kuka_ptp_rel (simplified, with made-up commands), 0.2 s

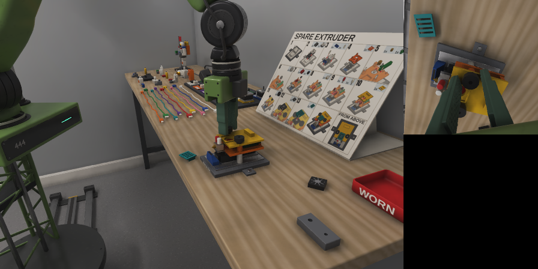R joints 3 38 114 0 28 23, 773 -40 68, 0 0 -100, 45 89 0, 29. Torso joints 597. Base. Camera 846 -644 317, -21 90 -38, 98 20 -7

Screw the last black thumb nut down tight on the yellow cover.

PTP_REL {A1 -0.04, A2 -0.02, A3 0.05, A4 -0.20, A5 -0.14, A6 -17.48}
